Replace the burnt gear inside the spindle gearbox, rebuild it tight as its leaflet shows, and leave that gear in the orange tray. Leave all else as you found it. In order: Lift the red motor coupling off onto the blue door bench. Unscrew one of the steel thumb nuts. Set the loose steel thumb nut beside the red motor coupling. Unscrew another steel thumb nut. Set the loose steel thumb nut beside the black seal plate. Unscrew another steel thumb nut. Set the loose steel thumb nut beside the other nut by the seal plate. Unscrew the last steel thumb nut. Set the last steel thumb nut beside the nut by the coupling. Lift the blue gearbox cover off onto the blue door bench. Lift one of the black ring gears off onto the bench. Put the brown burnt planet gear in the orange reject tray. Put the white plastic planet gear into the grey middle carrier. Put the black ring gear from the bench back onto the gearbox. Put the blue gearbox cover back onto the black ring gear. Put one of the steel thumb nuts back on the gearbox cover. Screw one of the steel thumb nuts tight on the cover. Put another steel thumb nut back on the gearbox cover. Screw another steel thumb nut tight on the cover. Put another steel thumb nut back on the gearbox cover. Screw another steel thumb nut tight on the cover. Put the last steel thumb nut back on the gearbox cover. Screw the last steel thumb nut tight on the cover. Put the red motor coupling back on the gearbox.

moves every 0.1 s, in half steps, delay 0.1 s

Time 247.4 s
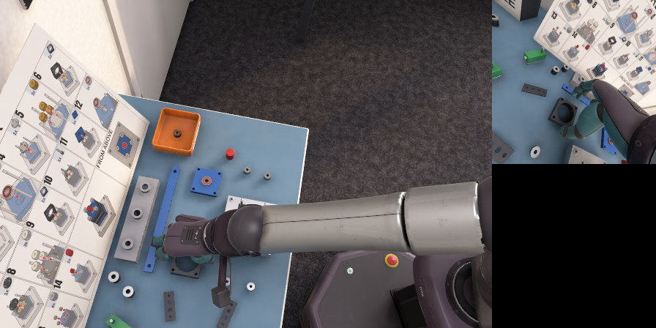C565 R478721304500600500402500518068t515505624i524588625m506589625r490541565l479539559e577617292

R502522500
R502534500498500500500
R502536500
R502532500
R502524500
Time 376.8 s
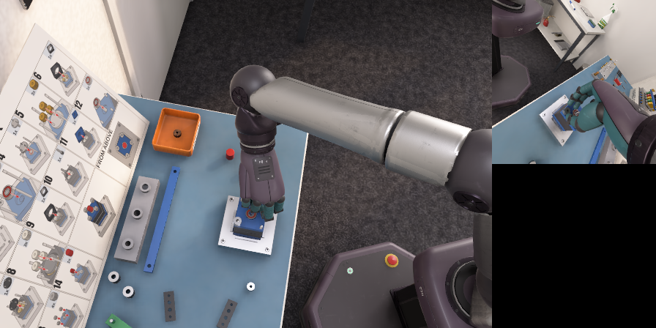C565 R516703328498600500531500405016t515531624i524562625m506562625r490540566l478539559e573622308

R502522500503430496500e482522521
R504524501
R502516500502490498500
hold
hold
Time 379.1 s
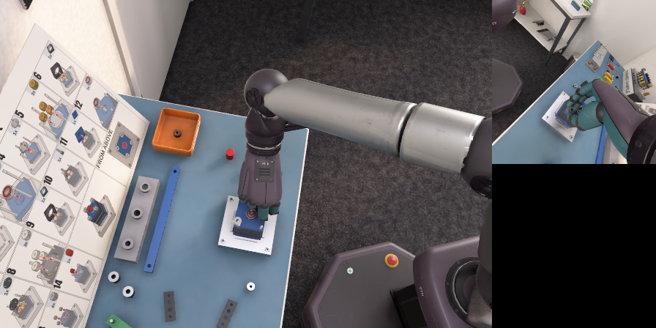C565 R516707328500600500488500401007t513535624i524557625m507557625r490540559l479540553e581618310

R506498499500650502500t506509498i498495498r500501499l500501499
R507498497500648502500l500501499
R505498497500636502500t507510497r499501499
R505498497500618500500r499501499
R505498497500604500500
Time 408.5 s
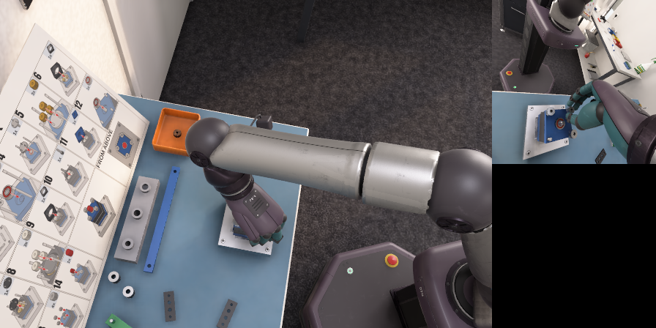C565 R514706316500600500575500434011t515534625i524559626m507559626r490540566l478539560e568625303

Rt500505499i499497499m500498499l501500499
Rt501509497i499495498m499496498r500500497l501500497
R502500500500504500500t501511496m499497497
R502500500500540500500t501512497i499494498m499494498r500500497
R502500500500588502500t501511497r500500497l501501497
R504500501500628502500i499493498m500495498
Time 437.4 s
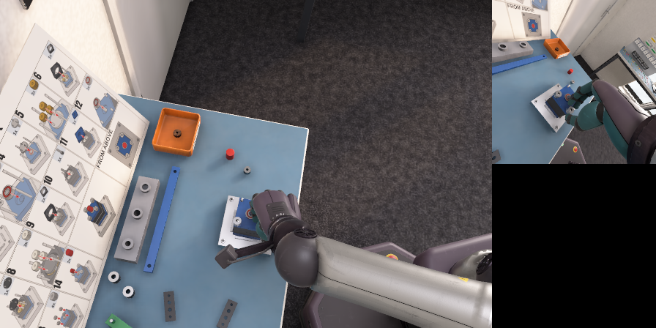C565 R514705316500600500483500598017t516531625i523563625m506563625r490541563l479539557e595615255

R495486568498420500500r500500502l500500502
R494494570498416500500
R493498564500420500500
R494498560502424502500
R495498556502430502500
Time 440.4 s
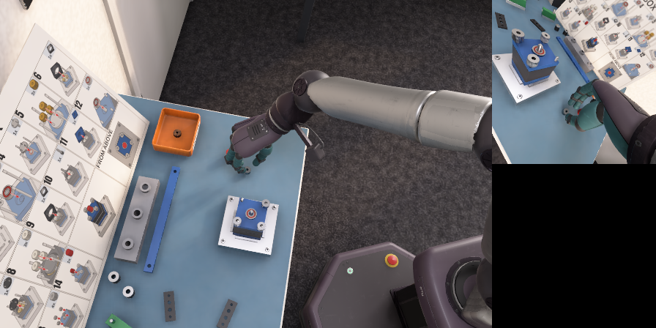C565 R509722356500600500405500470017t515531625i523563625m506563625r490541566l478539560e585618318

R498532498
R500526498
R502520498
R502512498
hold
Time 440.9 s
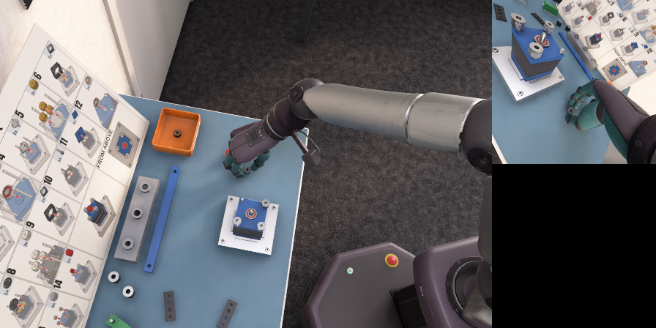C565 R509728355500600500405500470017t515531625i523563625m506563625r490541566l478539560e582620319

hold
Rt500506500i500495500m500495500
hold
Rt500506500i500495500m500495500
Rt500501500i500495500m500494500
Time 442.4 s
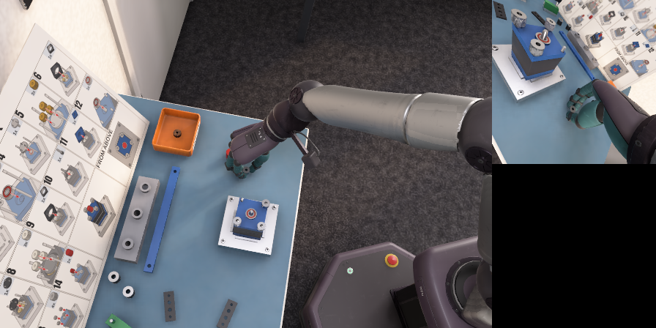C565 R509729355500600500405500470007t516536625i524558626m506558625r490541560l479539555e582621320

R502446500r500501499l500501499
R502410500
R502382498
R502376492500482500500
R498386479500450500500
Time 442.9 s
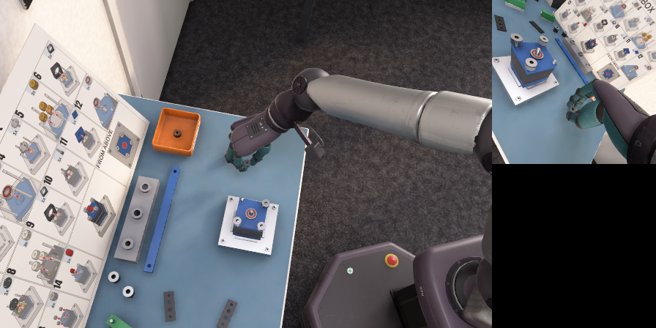C565 R509718355500600500405500470007t516536625i524558626m506558625r490542558l479541553e586617315

R497416465500416500500
R495450454500390500500
R494476448498374498500
R493492444498366498500
R493498444498362500500
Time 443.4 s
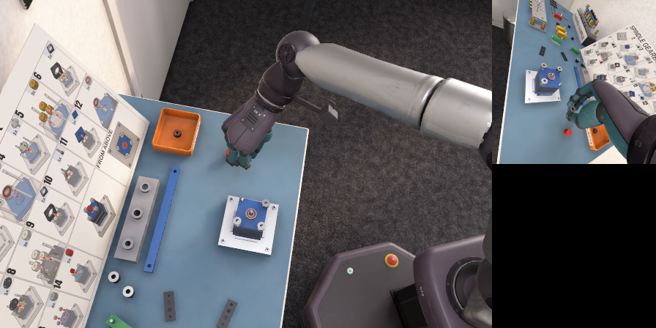C565 R508701348500600501435500424007t516536625i524558626m506558625r490542558l479541553e585618317

R493500444498362500500
R493500444498362500500e420562504
R493500442498362500500
R493506444498370500500
R494516450498384498500
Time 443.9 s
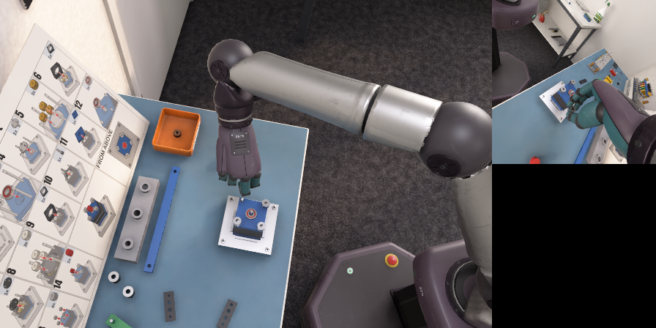C565 R506701337499600501526501404007t516536625i524558626m506558625r490542558l479541553e570630321

R495518462498414498500
R496514477500448498500
R500506490
hold
hold
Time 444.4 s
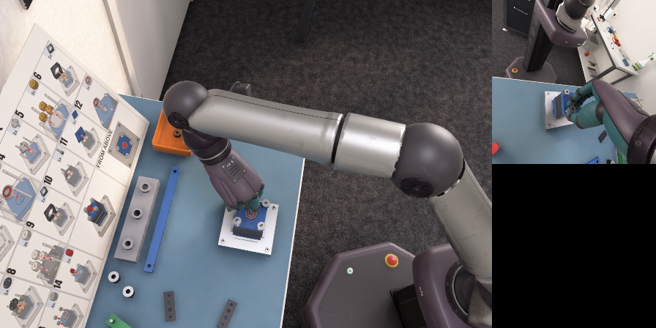C565 R505704330500600500574500433007t516536625i524558626m506558625r490542558l479541553e562635317

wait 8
R502500500
R502502500
R502506500
R502506500
R502508498
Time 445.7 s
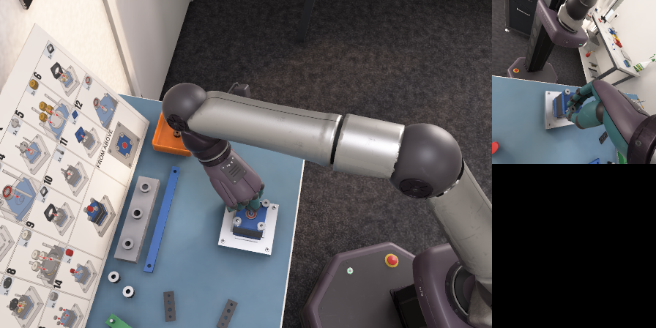C565 R505704330500600500575500433007t516536625i524558626m506558625r490542558l479541553e562635317

R502508498i499495498m500496499
hold
hold
R502500500
hold
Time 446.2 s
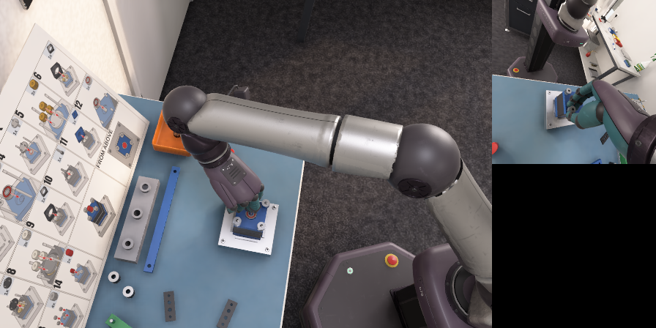C565 R505706330500600500575500433007t515536625i524557625m506558626r490542558l479541553e562635317

hold
R502502500t501510497l500500499
R502504500498508500500i499495498m500495498r499501499
R502504500500550500500r499501498l500501498
R504502501500596502500
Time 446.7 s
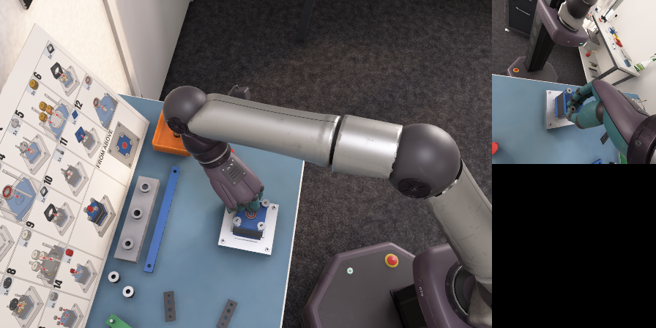C565 R505706330500600500574500433007t516536625i524558625m506558626r490542558l478541552e562636318

R504498499500632502500
R504498499500650500500e577432493
R504498499498656500500
R504498499498658500500
R504498499500658502500
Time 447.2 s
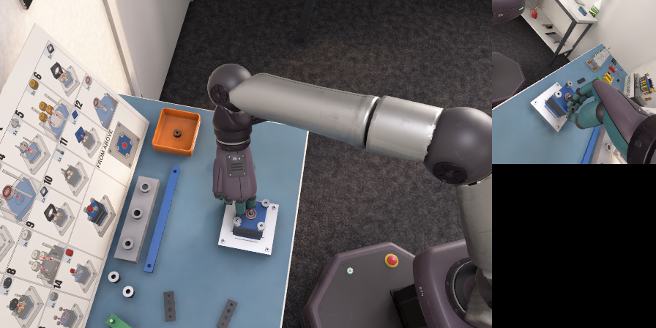C565 R505707331500600501499501400007t515536625i524557625m507558625r490543556l478542551e574626318

R504498499500656502500
R505498497500656502500
R505500497500654502500
R503498496500636502500
R502498498502616500500
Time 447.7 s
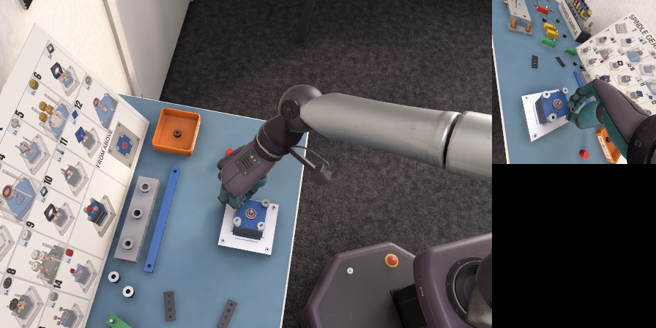C565 R505707330501600500410500456007t515535625i524557625m507558625r490543556l478542551e592612304

R502500498502600500500t503511497
R502500498502592500500
R503500496502584502500
R501500496502578500500
R500500498502576500500e470512402
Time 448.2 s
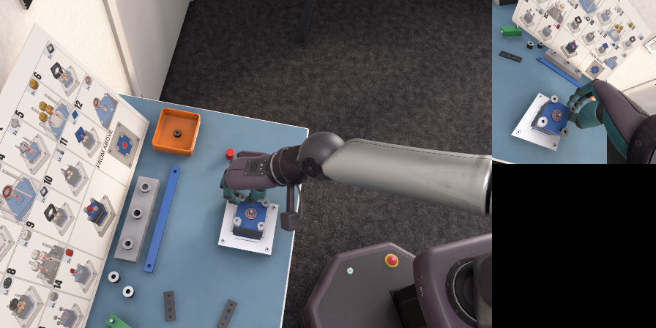C565 R506707330501600499404501529007t516536625i524558625m507558626r490543556l478542551e598608290

R500500498500580498500
R500500498502588498500
R500498498502596498500
R498498498504610499500
R498498500504628499500
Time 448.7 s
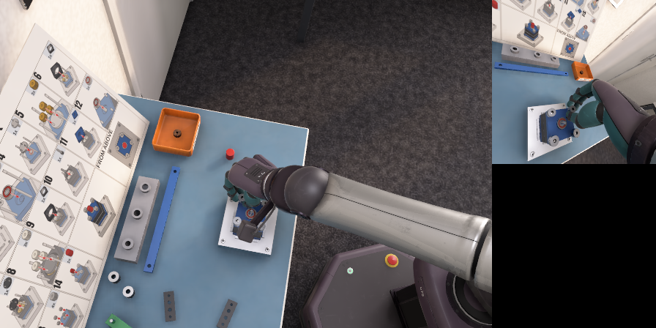C565 R505707330500600498437502577007t516536625i524558625m507558625r490543556l478542551e590613268

R498498500502644498500
R498498500502652498500
R498498500502656498500
R498498500501656496500
R500500500499656496500
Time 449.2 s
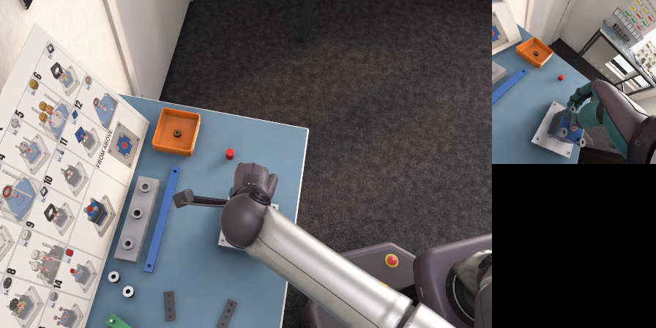C565 R505707330498600499529501596007t516536625i524557625m507558626r490543556l478542551e567637247

R500500502499656496500
R502500500499630496500
R502500500499586496500
R502498500498544498500t501505499i499498500m500497499
Rt501500500i500501500m500500501
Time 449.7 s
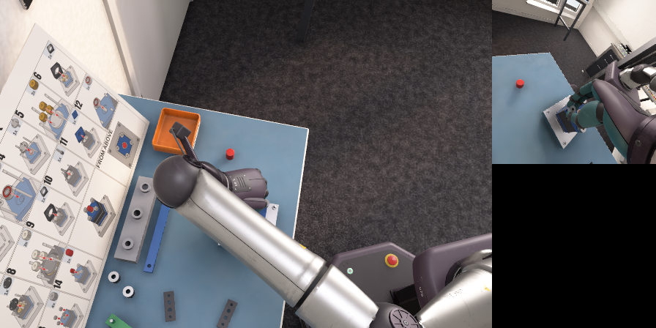C565 R504707330499600501596500529007t516536625i524557625m507558626r490543556l478542551e547653263

R502488500498508500500t500498500i500502500m500502500
R502474500t500496500i500504500m500504500e498500508
R502466500498476500500t500496500i500504500m500505499
R502474500498426500500
R502486498500382500500i500501500m500501500r500500502l501498502
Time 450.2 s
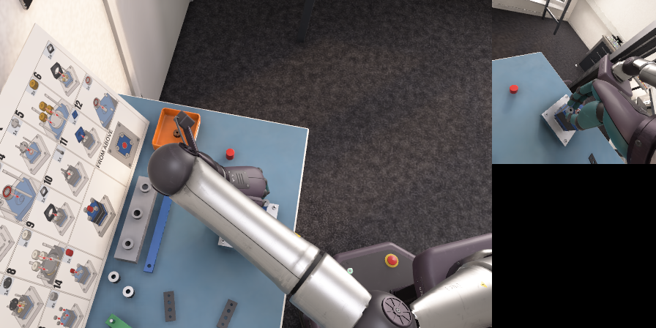C565 R504704330500600500597500523015t516532625i524561625m507562626r490543556l478542551e546653265

R504494499500356500500t500500499r501497504l501498503
R504496499502346500500t499500499m500499500r500498506l501498506e614414410
R504498501502342500500r500499503l500499505
R502500498504342501500r500500502l500499503
R502502498504342501500r500500502l500500502
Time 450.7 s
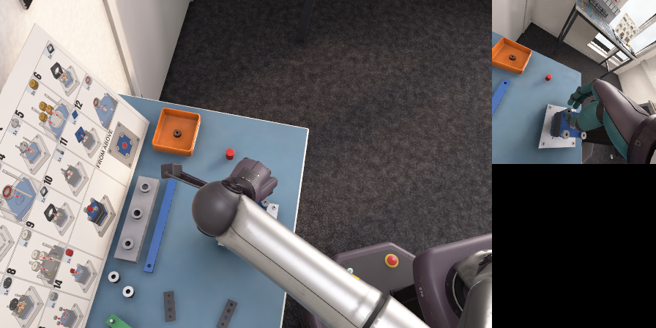C565 R505702330499600498539502592017t515531624i524563625m507563626r490541562l479539556e565638249

R502502498504348501500
R502502498502360500500r500500502l501500502
R502502498502372502500r500500502
R502498500501388504500r500500502
R502494500501400504500
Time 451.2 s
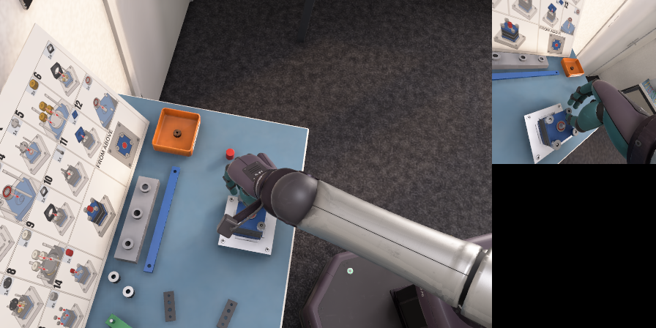C565 R505703330502600498441502580017t515531624i524563625m507563626r490541564l479539559e589614265

R502492500501410504500
R502492500501414504500
R502494500501414504500
R500494500499410504500
R500494500499408504500
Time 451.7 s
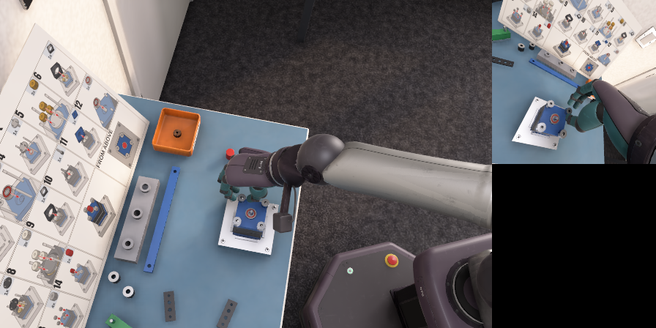C565 R505703330501600500404501527017t515531624i524563625m507563626r490541566l479539559e599608288

R498496500498394502500
R500496500498374502500e441528570
R500498500498356502500
R500498502497346504500
R502498502495344503500
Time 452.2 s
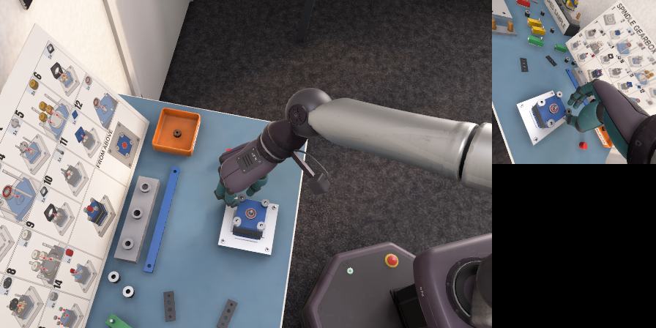C565 R505702330501600501413502451017t515531624i524563625m507563626r490541566l479539559e591611301

R504498503496342501500
R505498503496342499500
R504500501498342500500
R504500503498342498500e408580521
R504500501498344498500
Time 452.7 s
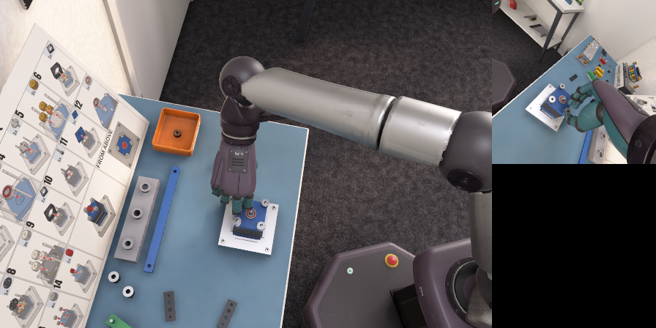C565 R505702330499600501505501400017t515531624i524563625m507563626r490541566l479539559e573625316

R502506500498374498500
R502518498498422498500
R502522498
hold
R502508498
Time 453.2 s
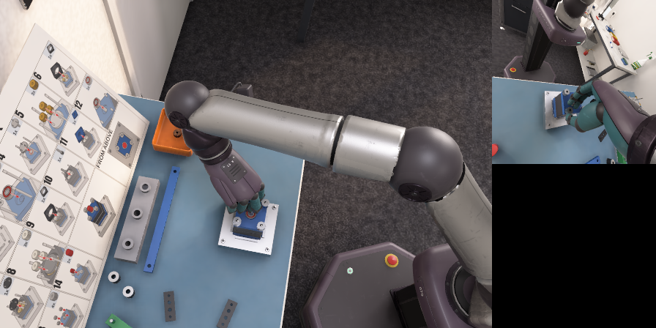C565 R505705330499600499573500432017t515531624i524563625m507563626r490541566l479539559e562635316

hold
hold
hold
Rt500504500i500495500m500494499
R502498500502508500500
R504500501502548500500t500504500i500495500m500494500
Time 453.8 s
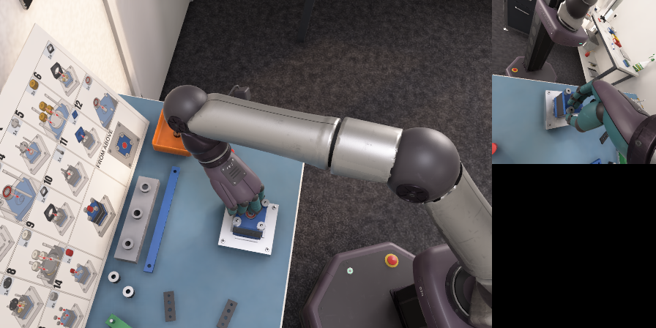C565 R505706330500600499574500433016t515531624i524562625m507562626r490541566l479539559e561635316

R504500501502596500500t500499500i499498500m500495500
R504500501500632500500t501503499i499498499m499499499
R504498501498650500500t502508498i499497499m499497498r500500498l500500498e573436492
R504498501498656502500t501510497r500500497
R502496498498658502500i499497499m500496498l501500497
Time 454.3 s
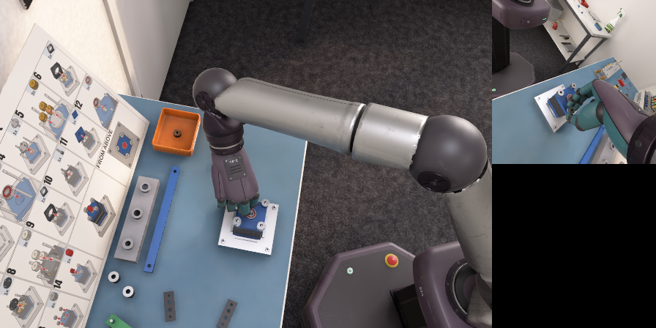C565 R505706330500600501521501402009t515534624i524558625m506558625r490541565l479539559e569628317

R502496498500658502500i499496499r500500497
R504496499500658502500t501507498r500500497l501501497
R504496499500656502500
R504496499500654502500t501508498r500500497l500500498
R504496499500636502500l500500498
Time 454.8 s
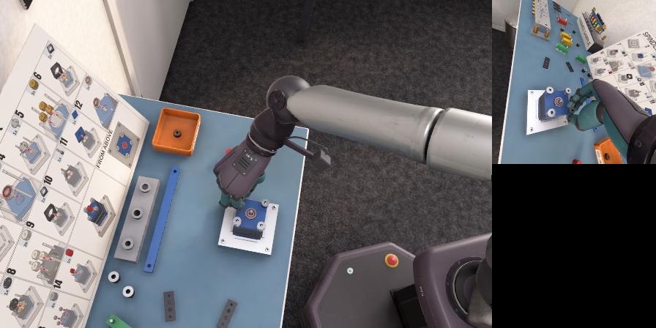C565 R505706330501600500422501437008t515534624i523557625m506557625r490541561l479540555e587614305

R504496499502618502500
R504498499502604502500r500501498l500501498
R502498498502594500500
R502498498502586500500
R500498498502580500500t501506498m500494498r499501499l500501499e483506411
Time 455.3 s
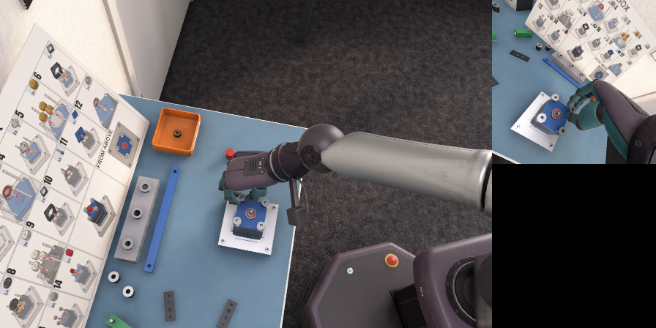C565 R505707330501600499402501518007t514536624i524558626m506558625r490541558l479540552e597608291

R500498498502578500500
R500498498502584500500
R502498498502594500500m499495498r500501499l500501499
R502496498504602499500
R502494500504618499500
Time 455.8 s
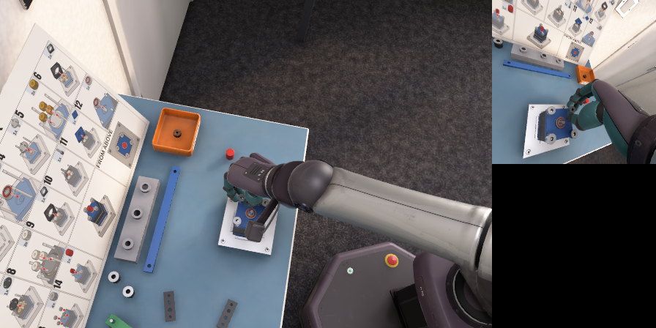C565 R505707330500600498429501570007t514535624i524558626m507558625r490542557l478541551e591612270

R500494500502634498500
R500494500502648498500
R500496500502654498500
R500496500502656498500e369634501
R500498500500656498500
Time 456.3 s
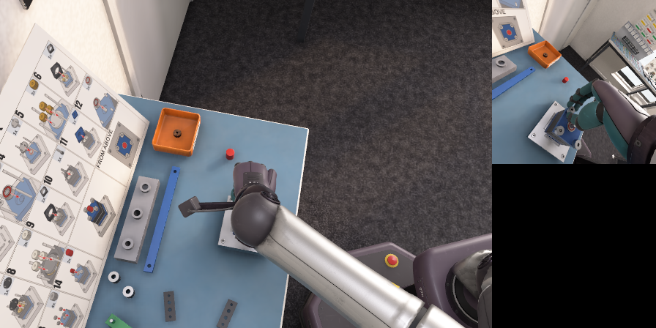C565 R505706330499600499514501599007t515535624i524558626m506557625r490543556l478542551e569636245

R500498500500654498500
R502498500498652498500
R502498500498616498500
R502498500496572497500t501506499
Rt500502499i500499499m500499499
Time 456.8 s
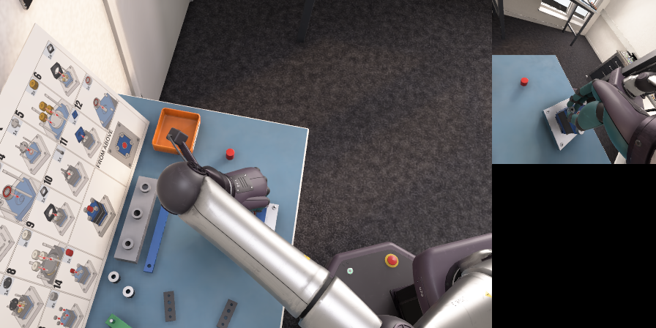C565 R505706330499600501593500536007t515535624i524558626m506557625r490543556l478542551e548654260

R504494501498514500500t500499500i500501500m500501500
R502484500t500497500i500503500m500503500
R502474500500500500500t500497500i500503500m500503500
R502474500500462502500m500503500e518484471
R502482500498412502500t501500500i500503500m500503500r500499502l500499501e545468427
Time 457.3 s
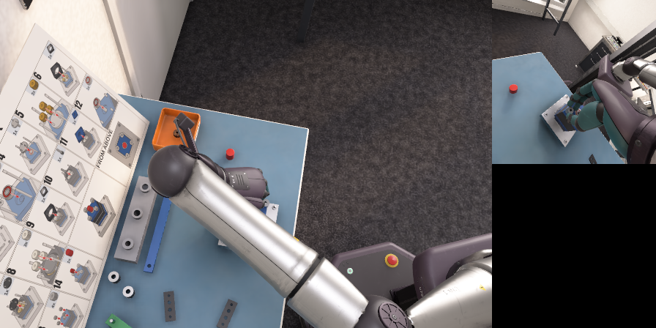C565 R505704330500600500598500522013t514532624i524560626m506559625r490543556l478542551e546655264

R502492498500372500500r500499504l500498504
R502496498500352500500t501500500i500501500l501497504
R504498501502344498500t500499500r500499506l501498505
R504498501502342498500l501500503
R504500501504342501500r500499505l500500503
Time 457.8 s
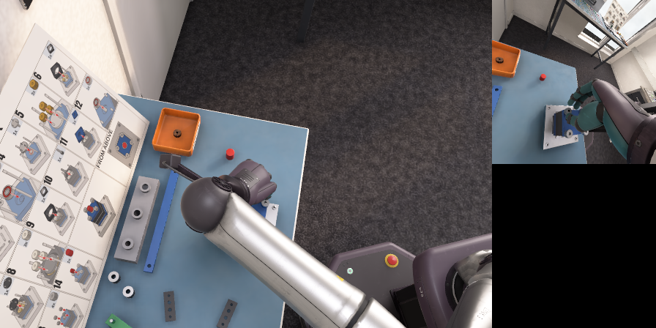C565 R505702330499600499552502585016t515532624i524563626m506562625r490541560l478539555e560644248

R502500500502342500500r500499503l500500503
R502502500502350500500r500500502l500500502
R502504498502362502500r500500501
R502502498502374502500l501500501
R500498498501390504500
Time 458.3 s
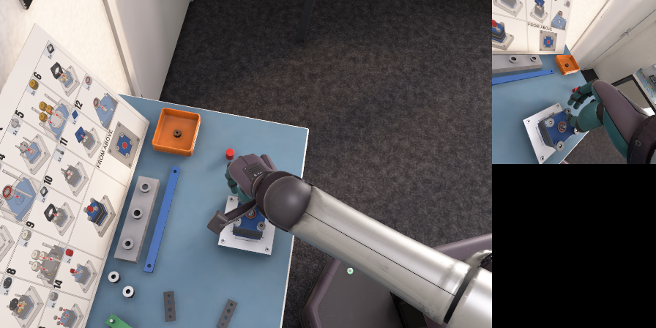C565 R505703330502600498450502587017t515531624i524563625m506562625r490540566l478539559e586618259

R500492500501404504500
R500490500501412504500
R502492500501414504500
R502494500501410504500
R500494502499408504500
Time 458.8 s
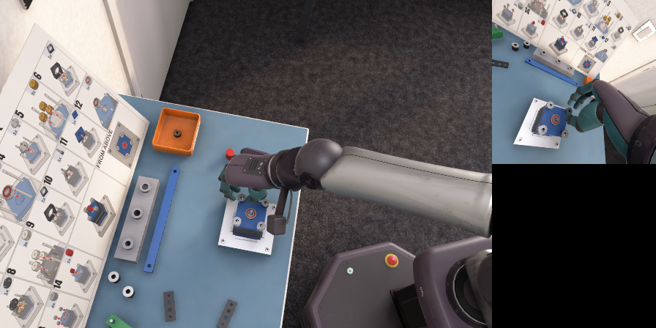C565 R505703330502600500406502534017t515531624i524563625m506562625r490540566l479539560e598608285

R500494502499400504500
R500496500497382504500e451522564
R500496500497364504500
R500498500497350504500
R500498502498344502500
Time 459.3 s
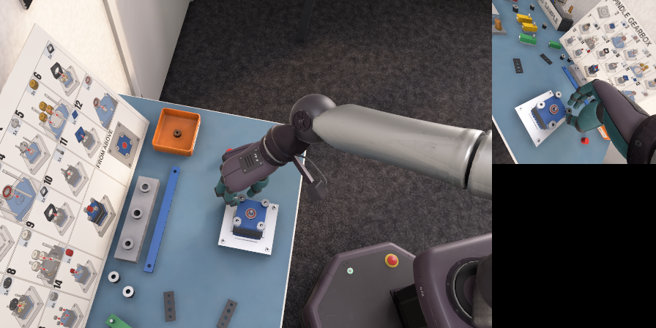C565 R505703330501600501408502461017t515531624i524563625m506562625r490540566l479539560e592610299

R502498502496342501500
R504498503496342499500
R504500503496342499500
R504500503498342500500
R504500503498342498500e415574510
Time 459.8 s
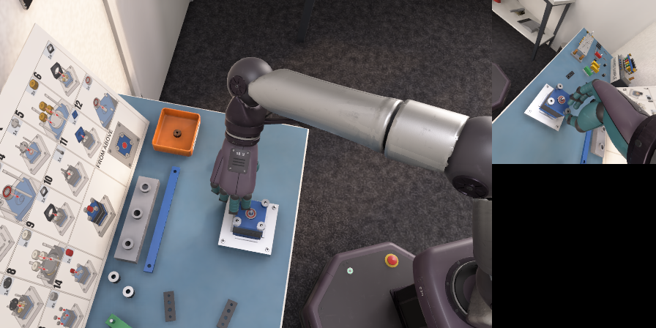C565 R505702330499600501494501400017t515531624i524563625m506562625r490540566l479539560e574624314

R504502501498354498500
R502512498498398498500
R502522498498444498500
R502520498
hold
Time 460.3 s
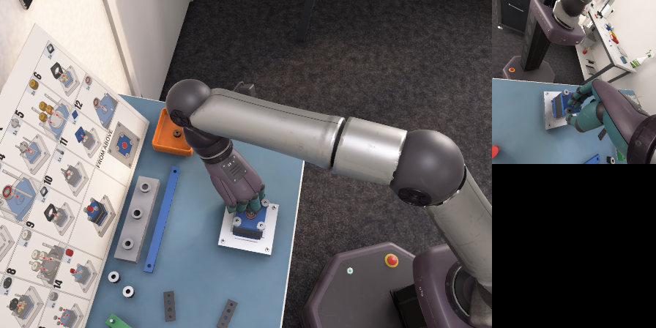C565 R505704330499600500573500431017t515531624i524563625m506562625r490540566l479539560e561634314

hold
hold
R502500500i500498500m501499500
Rt500504500i500495500m501496500
R502500500502508500500i500495500
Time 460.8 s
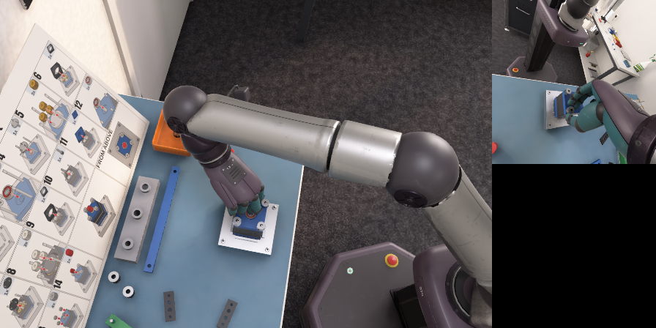C565 R505706330500600500575500434016t515531624i524562626m506562625r490540566l479539560e561635314

R504500501502550500500i500494500m500495500
R504500501502596500500t500499500i500499499m500495500
R504500501500634500500t500501500i499498499m499499500
R504498501498650500500t501506498i499497498m499498498r500500498l500500499
R502498500498656502500t501509498i499495499m499496498r500500497l500500497e582428476
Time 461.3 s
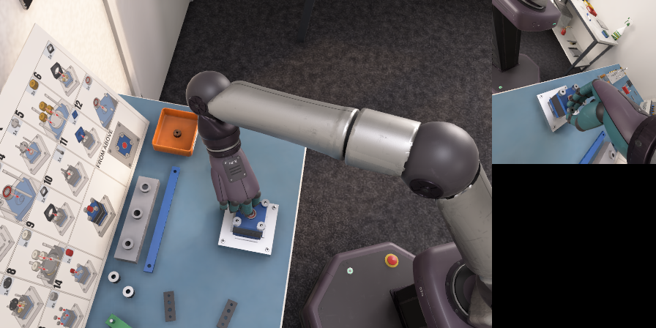C565 R505707330500600501532501405010t515533624i524558625m506558626r490540566l479539560e565631316

R502496498498656502500l501500497
R502496498500658502500m500496498r500500497
R504496499500658502500r500500497l501501498
R504496499502656502500m500498499l500500498
R504496499502652502500r500500497l500500498
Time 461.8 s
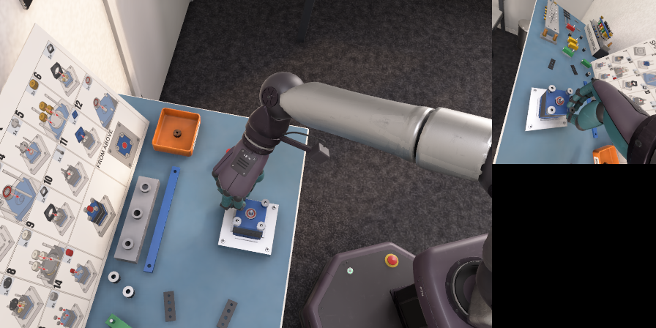C565 R505707330501600500429501429008t515534624i524556625m506557625r490540562l479540556e583616308

R504496499502636502500r500500497l500500498
R504498501502618502500
R504498501502604502500r500501498l500501498
R502498498502592502500
R502498498502586502500
